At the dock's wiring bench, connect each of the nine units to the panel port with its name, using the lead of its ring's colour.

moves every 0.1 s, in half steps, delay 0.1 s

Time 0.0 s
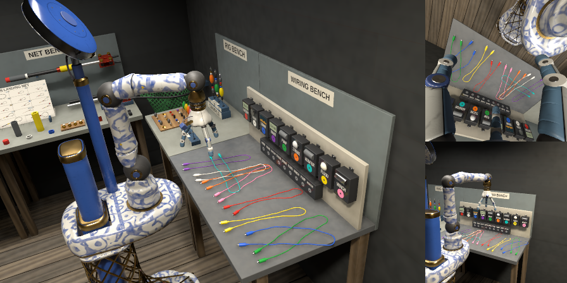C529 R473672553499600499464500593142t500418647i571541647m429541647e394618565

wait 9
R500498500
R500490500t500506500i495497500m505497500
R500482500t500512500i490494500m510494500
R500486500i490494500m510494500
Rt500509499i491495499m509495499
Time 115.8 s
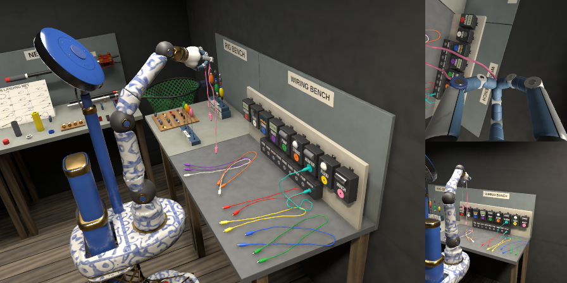C529 R485621649566542563554416500000t500492633i507505634m493505634e396648572

hold
hold
hold
hold
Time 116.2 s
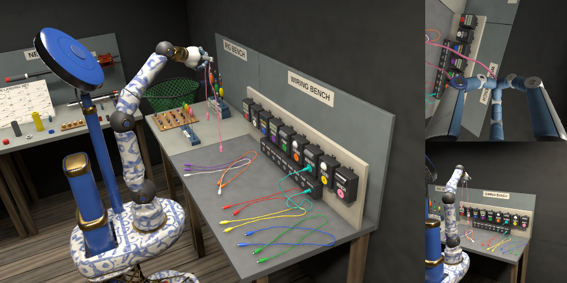C529 R485621649566542563554416500000t500492633i507505634m493505634e396648572

hold
hold
hold
hold
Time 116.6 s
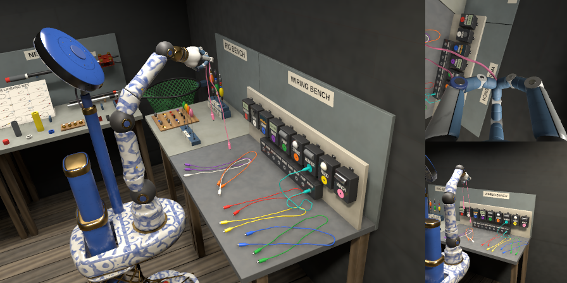C529 R485621649566542563554416500000t500492633i507505634m493505634e396648572

hold
hold
hold
R507508484483494485500
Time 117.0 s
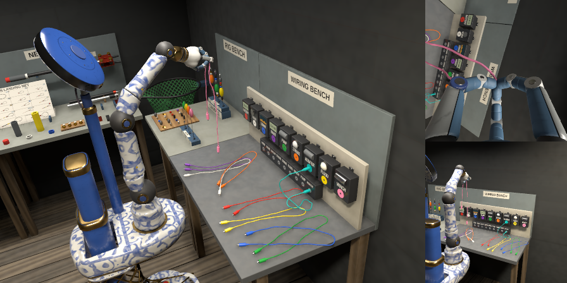C529 R485621649566542563554416500000t500492633i507505634m493505634e396648572

R514518467467490472500
R516522457458486464500
R518526453452484462500
R523530447444484459500
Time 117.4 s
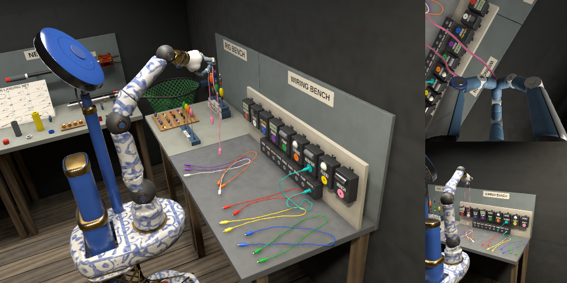C529 R489625641570543557531410530000t500492634i507505634m493505634e391649569

R525530441438482455500
R525530439434480455500
R525530439434480457500
R525528439432480459500e478504491
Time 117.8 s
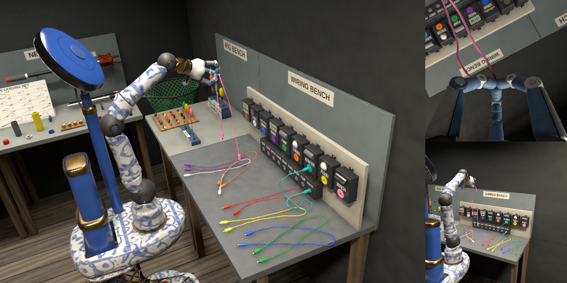C529 R493631629576544548500426567000t500492634i507505634m493505634e387649567

R525526437430480461500
R525526437430480463500
R525526439432482465500
R521532445441484475500
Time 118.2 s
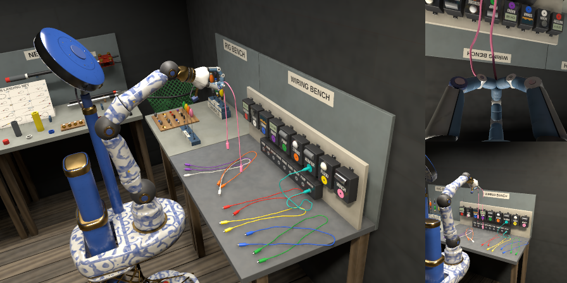C529 R499637615582543538472471592000t500492634i507505634m493505634e383650564

R516540457452488490500
R505550476468494508500
R492560500481498521500
R479560517489500527500
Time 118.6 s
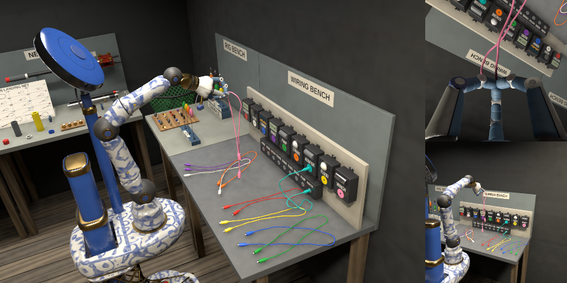C529 R501649608579554530463501593000t500492634i507505634m493505634e383650562

R471556527491500530500
R462554532489500529500
R456556536486500531500i485491487
R448562542486500537500
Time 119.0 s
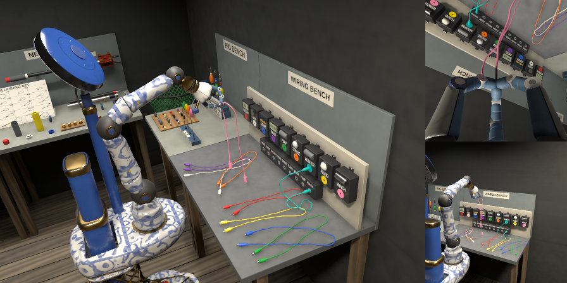C529 R494660613567569526463501593000t500492634i507505634m493505634e385650563

R444572545484500541500
R444578545484498543500
R444582543484498545500
R450584540484500545500
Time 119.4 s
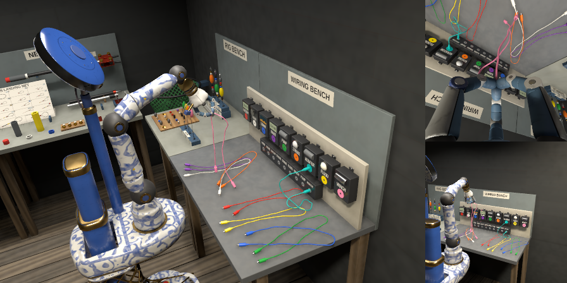C529 R480679623540590515463501593000t500492634i507505634m493505633e393649567

R454588538484500543500
R460592536484498543500
R466594538484498541500
R473592551488500533500
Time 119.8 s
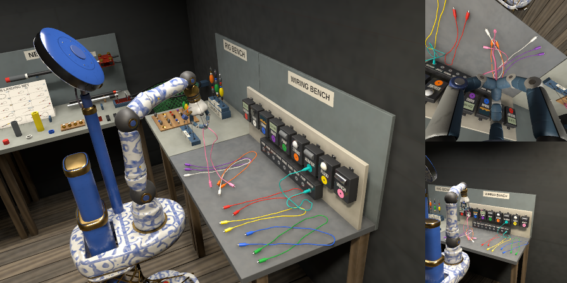C529 R470699631510599503463501593000t500492634i507505634m493505633e405648574

R479584565493500522500
R478576577497500512500
R480572583
R480568585
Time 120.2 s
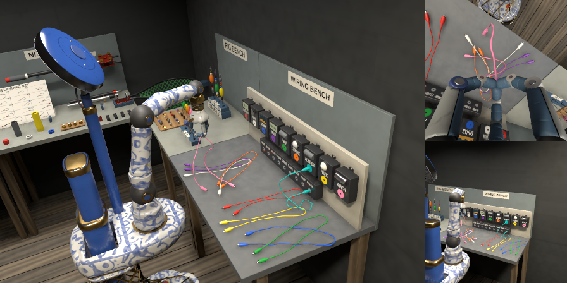C529 R465716647499600500463500593000t500492634i507505634m493505633e416651582

R484566585
R486568585
R488570584
R488572584
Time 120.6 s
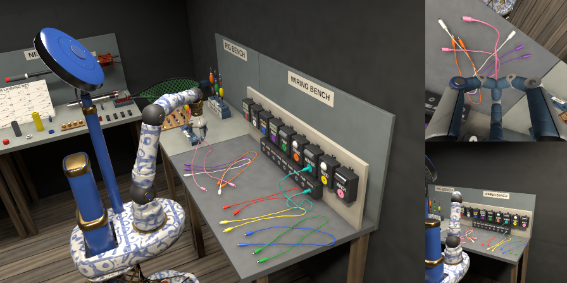C529 R462731665499600499463500593000t500492634i507505634m493505633e426656594

R490574582502500498500
R492576580
R494578580
R494580578
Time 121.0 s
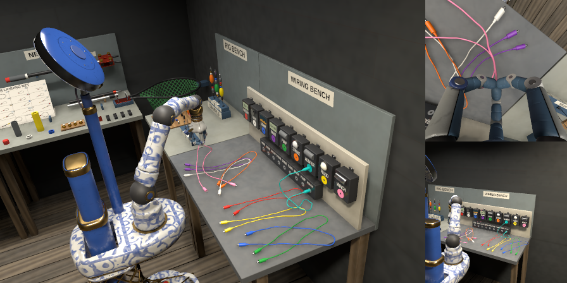C529 R459748682500600499463501593000t500492633i507505634m493505633e433666609

R496580576
R497574568
R497568558
R500560544
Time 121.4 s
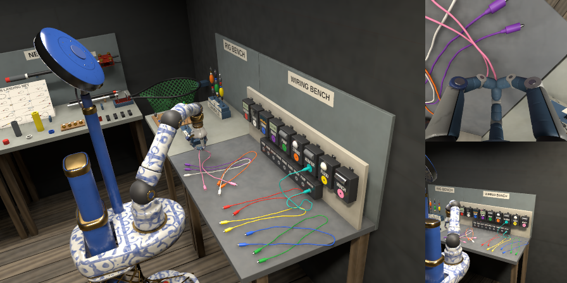C529 R458762696499600499463500593000t500492633i507505634m493505633e436675620

R501550528
R501534514
R502522504
hold
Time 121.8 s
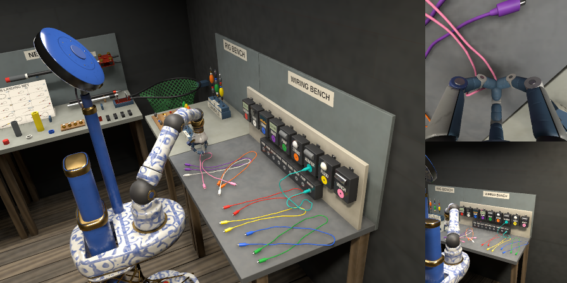C529 R458773701500600500463500593000t500492633i507505634m493505633e437684627

hold
hold
hold
R500500500i486491488m512492489
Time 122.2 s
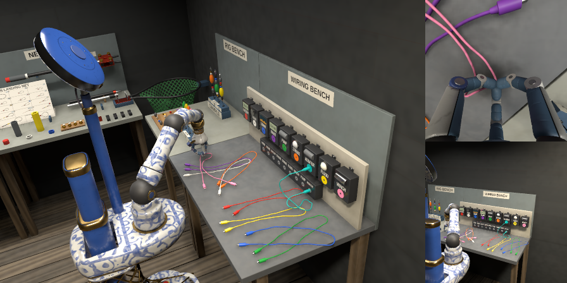C529 R458773701500600500463500593000t500492633i507505634m493505633e437684627

Rt500502496i494496493m505497494
Rt500485502i511505501m489506501
Rt500475503i522512503m478512503
Rt500473504i525514504m475514505
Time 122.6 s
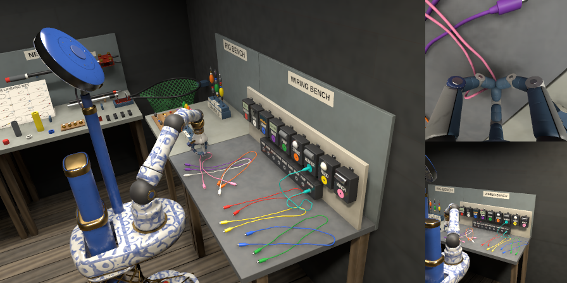C529 R458773701500600500463500593018t500481635i514508634m486508634e437684627

Rt500483502i517510503m483510503
Rt500493501
Rt500499500
Rm499500500
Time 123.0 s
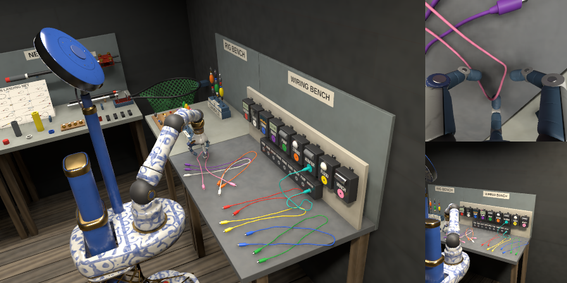C529 R458773701500600500463500593055t500464637i530517637m470518637e437684627

hold
hold
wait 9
R500498500
R500490500
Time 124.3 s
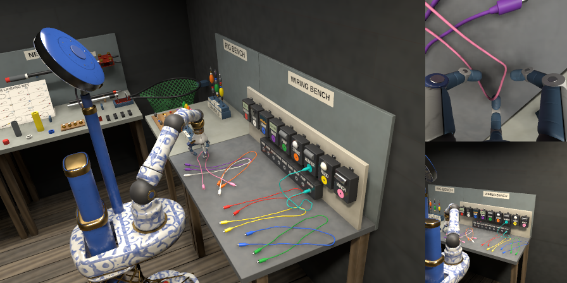C529 R458773701500600500463500593055t500465637i531518637m469518637e437684627

R500478500
R500460500
R500448500
R500454498
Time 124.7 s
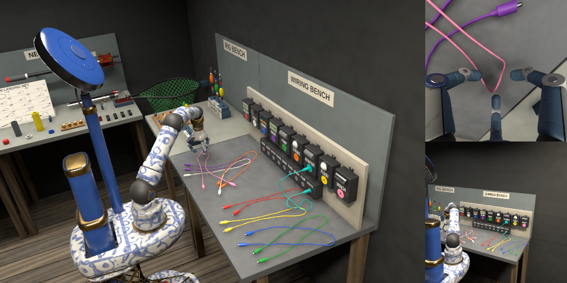C529 R458765701500600501463500593055t500465637i531518637m469518637e436681625

R500468498
R500486500
hold
hold
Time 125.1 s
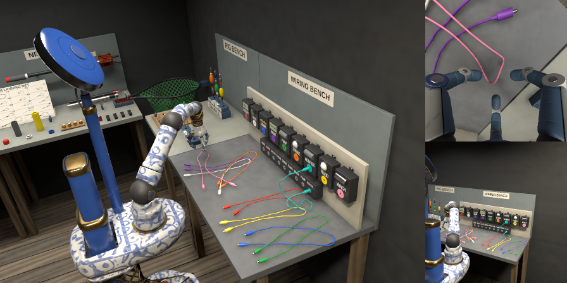C529 R458761701500600500463500593055t500465637i531518637m469518637e436680624

hold
R505498486500502502500t500502498i498499497m502499497
R509498470498506502500t500508496i493496496m507496496
R521496445496510504500t500512496i490494496m510494496
R530496423494516506500i491495498m510494498
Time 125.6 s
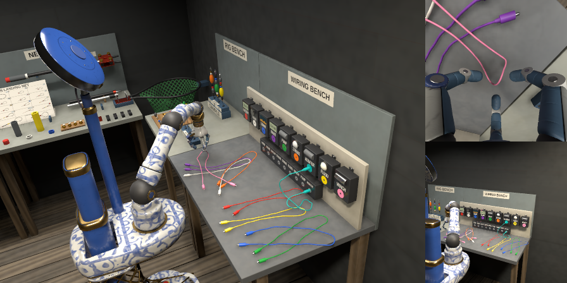C529 R460761697499600500466500594046t500469634i527516634m473515634e437677621

R539496400492522508500m509495499
R541496388490526508500t500502500i495497500m505498500
R544496380486530509500t500503500i495497500m504498500
R544496380484534509500t500501500i499499499m501500500
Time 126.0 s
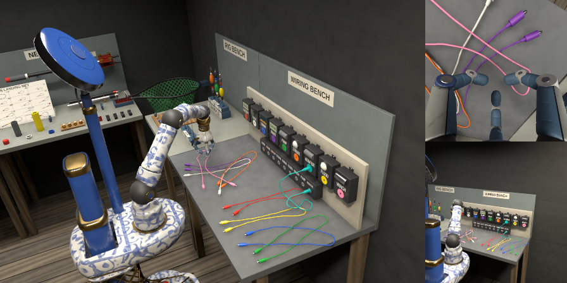C529 R466760678494600495479503598029t500477632i520511633m482510632e439670611

R544496380484536509500t500504498i496498497m504497497
R544496380482536509500t500503500i498499500m501499500
R544496382480536507500t500501499i496498498m503498498
R544498384480536507500t500504498i492496496m507496496
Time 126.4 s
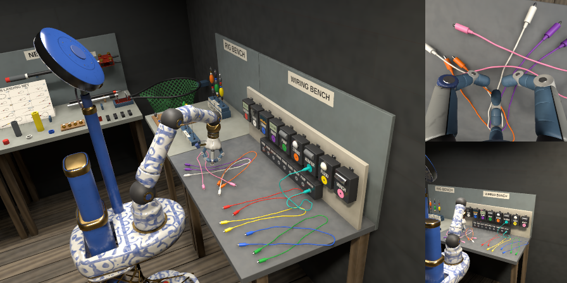C529 R476760649484598486508516598021t500481632i516509632m485509631e441664598

R546498382478536507500t500499500i500500501m500500501
R546500382478536505500t500503499i497498499m503498499
R544502384478536503500t500500502i504502503m496502503
R544502384476534503500m497502502
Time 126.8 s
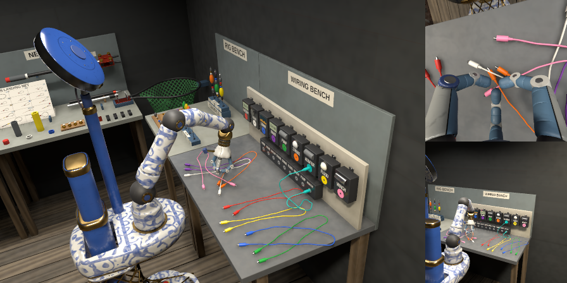C529 R484759626476595478530529591016t500482631i513507631m487507631e443664593

R544504384476532503500
R546504384478530503500
R546506380478528501500
R544512384480524501500
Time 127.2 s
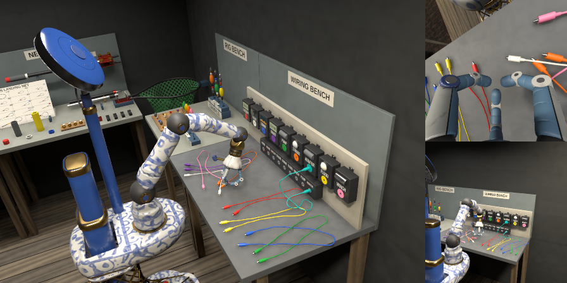C529 R495760598466589469552545573019t500482632i515509632m485509632e450667587

R537520398482518499500
R530526415486514499500
R521528449490508498500
R509526476
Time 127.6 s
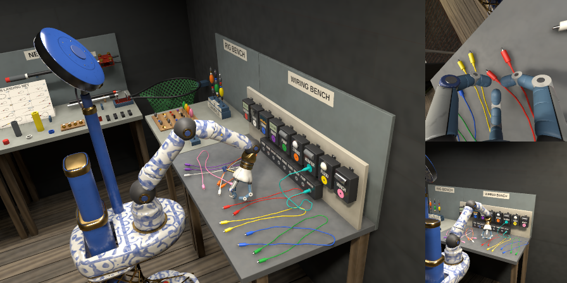C529 R502764577462585464560552560019t500482632i515509632m485509633e457671584

R502516494498500500500
hold
hold
hold
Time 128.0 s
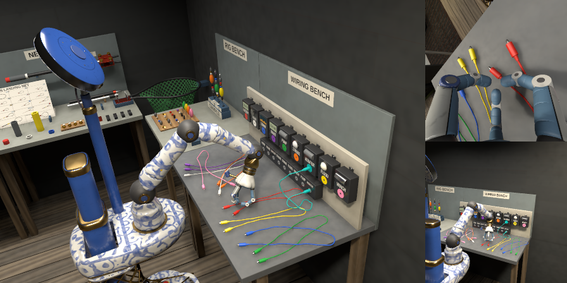C529 R502767575461585463561553559019t500482632i515509632m485509633e458672584

R496508498
R494516494
R496524492
R496530494500502500500
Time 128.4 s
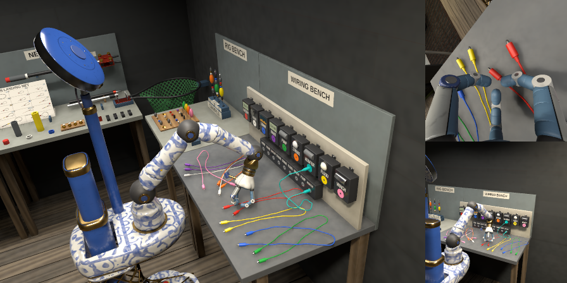C529 R502770575462585463561553559019t500482632i515509632m485509633e459673584

R496530498
R500522500
R500516500
R500510500
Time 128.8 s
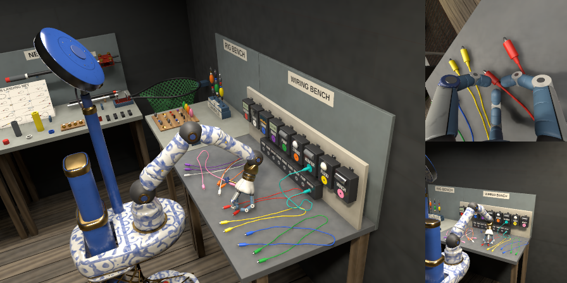C529 R501775574461585464561553558019t500482632i515509632m485509633e461675585

R500504500
hold
hold
hold
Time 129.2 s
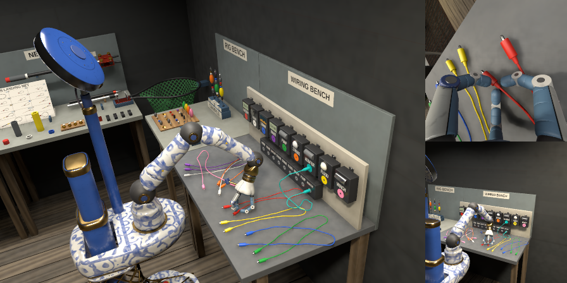C529 R501776574461585464561553558019t500482632i515509632m485509632e461675585

R500498496
R502498494
R502500494
R500506498
